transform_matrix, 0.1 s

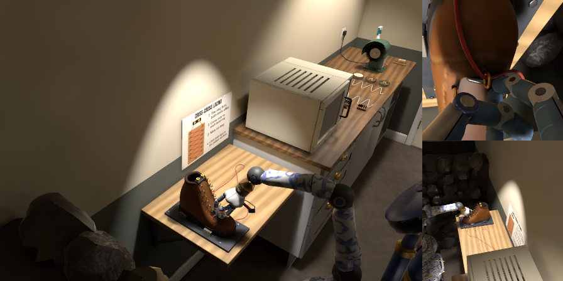R 608 57 906, 46 27 -85, 28 86 43, 17, tips 0 28 101, 5 6 145, -10 9 146. Base. Camera 120 1125 2038, 38 -75 -54, -87 -48 5
matrix: -0.840 0.283 0.462 0.608 0.437 0.859 0.268 0.057 -0.321 0.427 -0.845 0.906; gripper: 0.017; thumb: 0.000 0.028 0.101; index: 0.005 0.006 0.145; middle: -0.010 0.009 0.146
base: 0.000 0.000 0.000

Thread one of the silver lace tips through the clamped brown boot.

matrix: -0.840 0.284 0.463 0.608 0.437 0.859 0.266 0.057 -0.322 0.426 -0.846 0.905; index: 0.008 0.001 0.144; middle: -0.008 0.008 0.146
